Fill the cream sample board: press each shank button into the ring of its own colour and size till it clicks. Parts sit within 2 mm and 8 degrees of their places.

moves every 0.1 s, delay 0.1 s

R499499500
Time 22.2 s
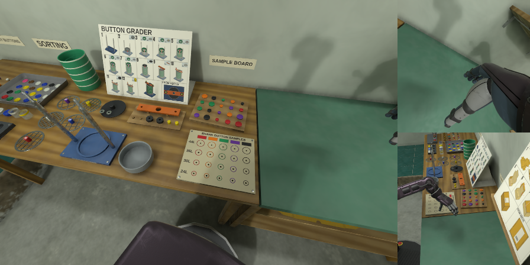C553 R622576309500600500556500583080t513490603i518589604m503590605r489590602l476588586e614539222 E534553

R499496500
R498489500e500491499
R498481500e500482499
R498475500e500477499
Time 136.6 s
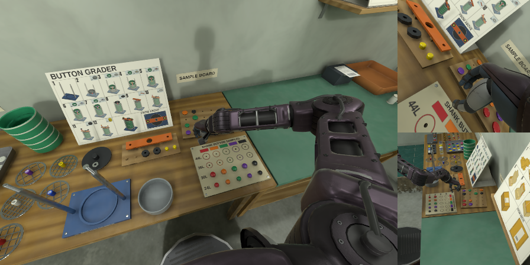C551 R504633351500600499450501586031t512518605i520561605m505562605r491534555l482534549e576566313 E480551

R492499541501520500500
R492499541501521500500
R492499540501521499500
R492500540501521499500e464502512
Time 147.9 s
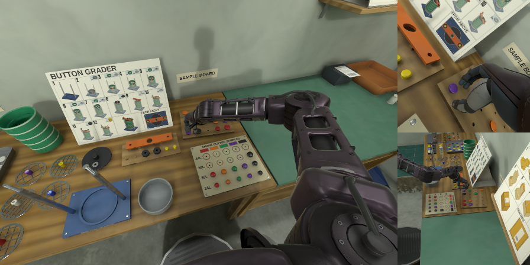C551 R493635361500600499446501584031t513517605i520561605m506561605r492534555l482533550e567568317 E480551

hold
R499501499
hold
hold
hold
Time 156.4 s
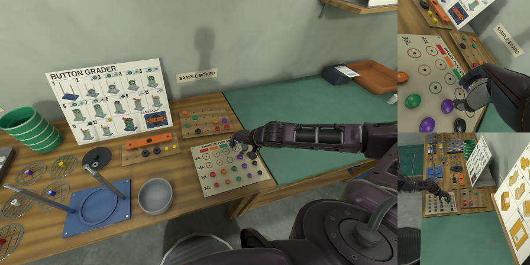C551 R541635336500600500441500580030t513518605i520561606m506561606r492534556l482533550e604559286 E480551

R458495529500505500500
R453496533501505500500
R451498533500505500500
R451499532501505500500
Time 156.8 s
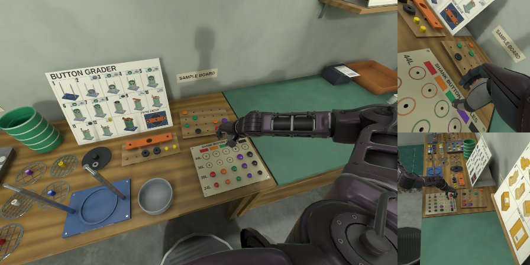C551 R524633348500600500446500584030t513518605i520561606m506561606r492534556l482533550e590563303 E480551

R451499532501506500500
R452499532501506500500
R452499532500505500500e450505527
R453501532500505500500e448505523
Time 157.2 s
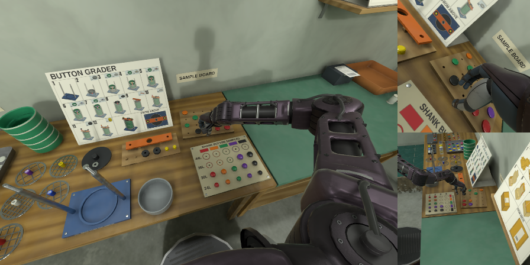C551 R505633361500600500453500588030t513518605i520561606m506561606r492534556l482533550e572567315 E480551

R454504530501505500500e447506519
R466507522501504500500
R479508513
R492505505501501500500
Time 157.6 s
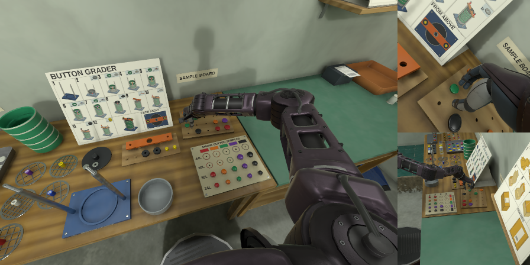C551 R491635371500600499458501591030t513518605i520561606m506561606r492534556l482533550e558568320 E480551

hold
R500500499
R500500499
hold
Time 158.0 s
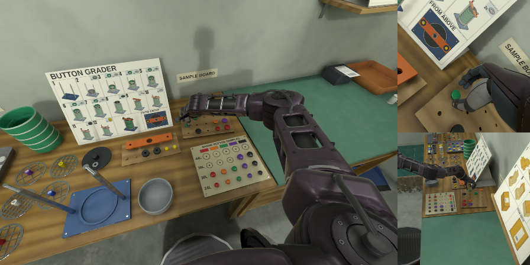C551 R489636373500600500458500591030t513518605i520561606m506561606r492534556l482533550e555569320 E480551

hold
hold
R501499498
hold
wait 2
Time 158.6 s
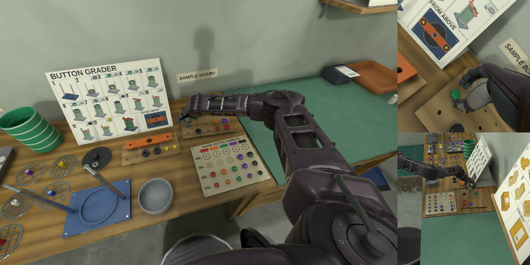C551 R489636372500600500458500591030t513518605i520561606m506561606r492534556l482533550e555569320 E480551

R500507499t500507500i500494500m500494500
R500513499
R500512498i500494500m500494500
Rt499506499i500494499m500494499
Rt500502499i500499499m500494499
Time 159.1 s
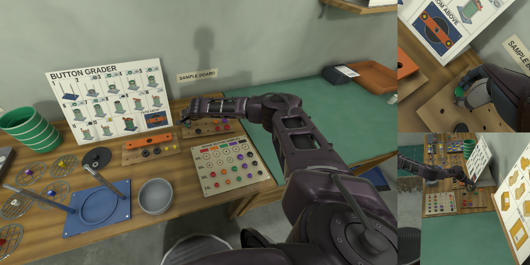C551 R489640372500600500458500591019t513524605i520556606m506555606r492534556l482533550e554571320 E480551

Rt500502499i500498499m500498499
Rt501507498i499497499m499498499r500500499l500500499
Rt501510498i499495500m499497499r500500497l500500498
Ri499495499l501500498
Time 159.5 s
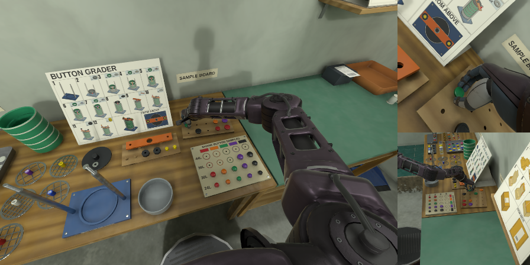C551 R490640372500600500458500591018t513524605i520555605m506554605r492534555l482533550e554571320 E480551

R499498499m500497499l501500498
R499493500r500500498l501500498
R502487497r500500498
R507483492500498500500
